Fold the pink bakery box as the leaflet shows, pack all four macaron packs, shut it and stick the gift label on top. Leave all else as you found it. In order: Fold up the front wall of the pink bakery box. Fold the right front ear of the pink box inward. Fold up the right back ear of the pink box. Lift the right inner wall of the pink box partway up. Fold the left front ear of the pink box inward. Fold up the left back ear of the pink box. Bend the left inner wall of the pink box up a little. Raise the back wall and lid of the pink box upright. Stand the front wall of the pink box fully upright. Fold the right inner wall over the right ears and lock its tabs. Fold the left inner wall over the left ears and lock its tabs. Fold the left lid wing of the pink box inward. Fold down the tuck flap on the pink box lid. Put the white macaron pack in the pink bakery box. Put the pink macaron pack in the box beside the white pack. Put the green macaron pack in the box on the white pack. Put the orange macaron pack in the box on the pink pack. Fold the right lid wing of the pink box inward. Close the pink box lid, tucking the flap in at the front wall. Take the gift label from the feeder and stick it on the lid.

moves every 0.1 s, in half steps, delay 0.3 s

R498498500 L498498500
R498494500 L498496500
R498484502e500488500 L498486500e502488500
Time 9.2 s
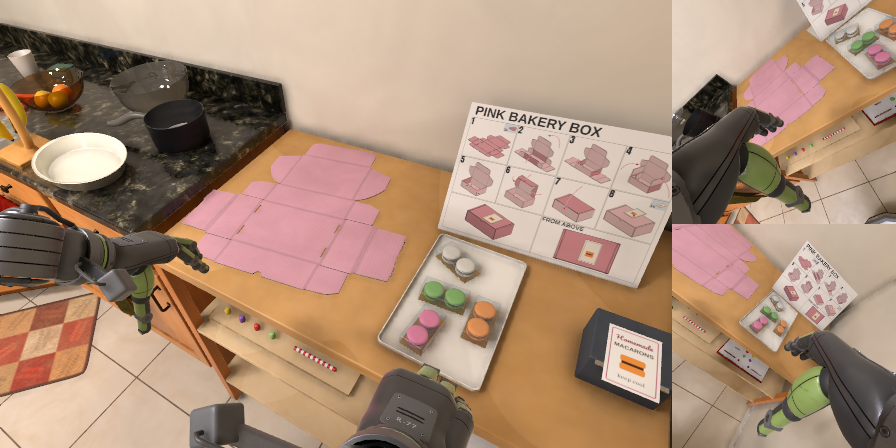C544 R504604278500600501546499589096t515488623i521606624m504606625r487607622l472604602e479600197 L431618335500600500454499411096t515512623i521394624m504394625r487393622l472396602e347590333

R498472502e502474500 L498472502e502472500
R496460502e502464498 L498462502e500460500
R498452500e500456500 L496452502e502456498
R498444500e496450504 L496444500e504454494
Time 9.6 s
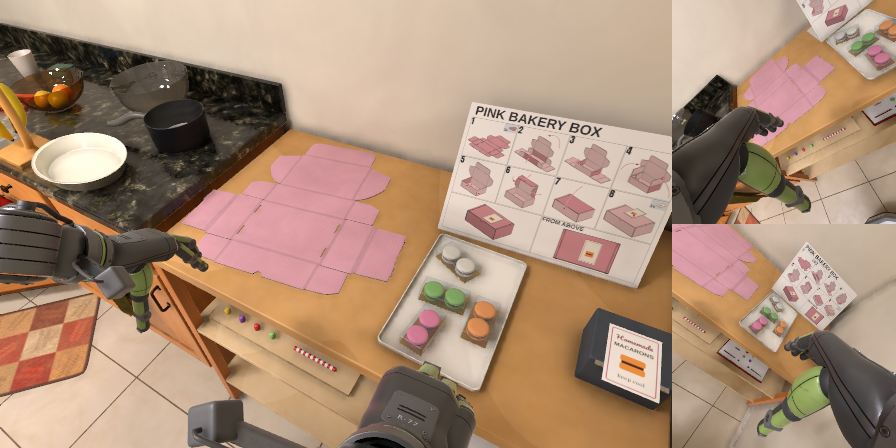C544 R504601278500600501546499589096t515488623i521606624m504606625r487607622l472604602e479597198 L431615335500600500454499411096t515512623i521394624m504394625r487393622l472396602e347587333

R498450500e498456502 L498450500e504456496
R498456500e500460500 L498456500e504458498
R498456500e502460500 L498458500e502458500
R498454502e502458500 L498456500e502458500
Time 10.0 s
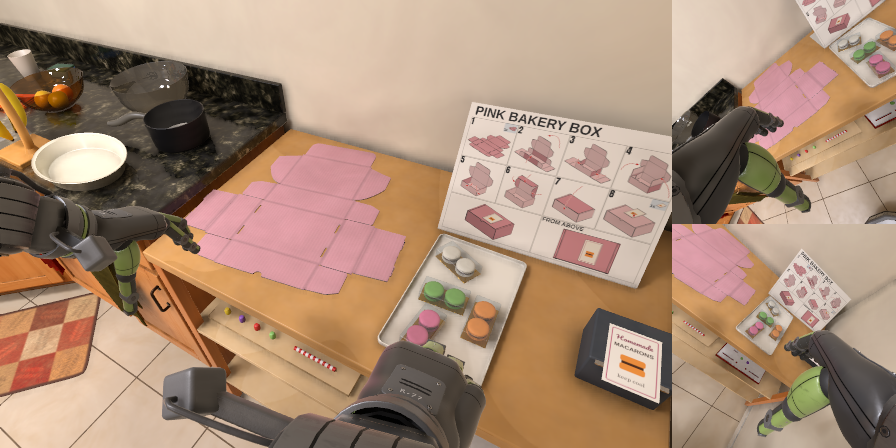C544 R504592278500600501546499589096t515488623i521606624m504606625r487607622l472604602e478589198 L430605335499600500454499411096t515512623i521394624m504394625r487393622l472396602e347580333

R496458502e502460500 L498458500e502458500
R496458500e502460498 L498458502e502458498
R498456500e500460498 L498456500e502458498
R498456500e500460500 L498458500e502458500
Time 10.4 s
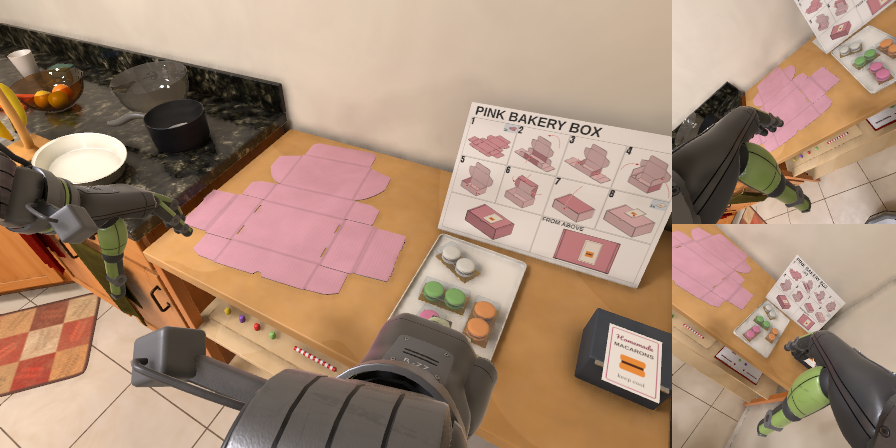C544 R504582278500600500546500589096t515488623i521606624m504606625r487607622l472604602e479578198 L431595335499600500454499411096t515512623i521394624m504394625r487393622l472396602e347569332

R498456500e502460500 L496458500e502458500
R496456500e502460500 L496456500e502458500
R496458500e502460498 L496456500e502458498
R496464500e502464496 L498466500e500460502
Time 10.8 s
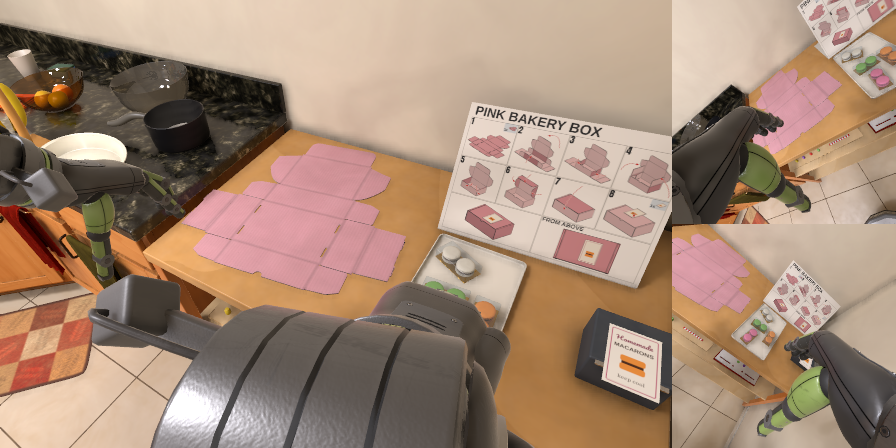C544 R504574278500600501546500589096t515488623i521606624m504606625r487607622l472604602e478571198 L431587335499600500454499411096t515512623i521394624m504394625r487393622l472396602e348562332

R498476500e504474494 L498478500e500468504
Re504490496
hold
hold
